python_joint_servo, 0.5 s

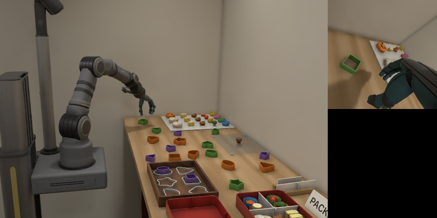R joints -57 25 -6 90 -21 33 38, 414 406 87, 0 -1 -100, 88 47 -1, 47, tips 13 10 104, 18 69 105, 3 70 106. Torso joints 478. Base. Camera 128 -1362 547, 21 95 -24, 98 -21 1
arm.servo_j([-0.999, 0.430, -0.113, 1.568, -0.370, 0.584, 0.667])
arm.gripper.move(0.047)
arm.move_thumb(0.013, 0.010, 0.104)
arm.move_index(0.018, 0.069, 0.105)
arm.move_middle(0.003, 0.070, 0.106)
torso.move(0.478)
base.move(0.000, 0.000, 0.000)

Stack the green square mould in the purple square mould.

arm.servo_j([-0.933, 0.692, 0.053, 1.247, -0.288, 0.583, 0.399])
arm.move_thumb(0.013, 0.009, 0.104)
